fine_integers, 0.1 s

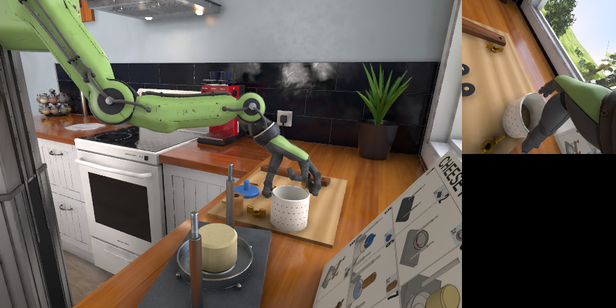R 621 -340 96, -4 -20 -98, 99 -16 0, 96, tips 15 -13 123, 24 106 124, 6 107 126, -10 40 66. Base. Camera 323 -895 373, 25 92 -29, 97 -26 1
62088,-33993,9590,22885,19386,-2437,9600,1537,-1261,12283,2380,10576,12430,604,10653,12581,-992,4008,6582,0,0,0

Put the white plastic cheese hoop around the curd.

62106,-34016,8283,22836,19435,-2414,9600,1532,-1267,12326,2377,10594,12428,601,10669,12579,-993,4007,6591,9,0,-2
